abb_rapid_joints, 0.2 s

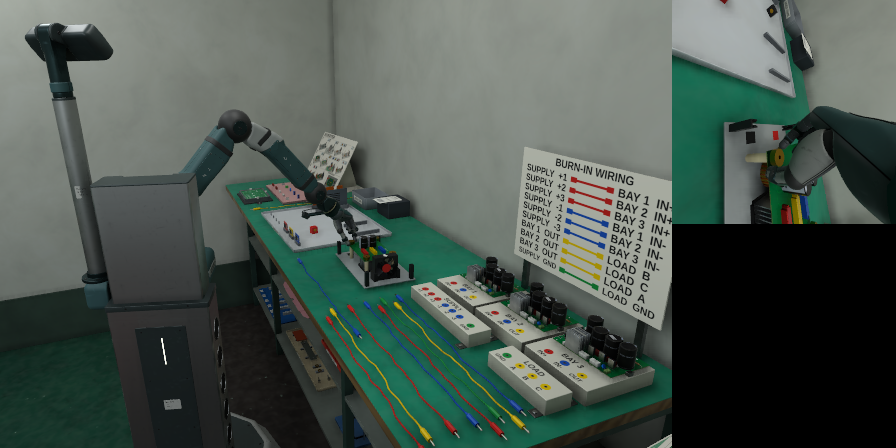R joints 63 35 105 -2 -35, 329 -550 878, -23 -31 -92, 81 -59 0, 19, tips 14 23 124, 15 71 125, 6 43 74. Torso joints 581. Base. Camera -1343 -415 1527, 94 -5 -33, -6 -100 -3
MoveAbsJ [63.3,34.7,105.0,-2.3,-35.0], vmax, fine, tool0;
g_MoveTo 18.8;
Set_thumb [14.4,23.0,123.9];
Set_index [15.2,70.7,125.5];
Set_middle [6.4,43.0,74.0];
Set_torso [581.2];
Set_base [0.0,0.0,0.0];

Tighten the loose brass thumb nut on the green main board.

MoveAbsJ [63.3,34.8,104.9,-2.2,-35.0], vmax, fine, tool0;
g_MoveTo 19.0;
Set_thumb [14.3,23.0,124.0];
Set_index [15.1,71.1,125.6];
Set_middle [6.4,43.1,74.3];
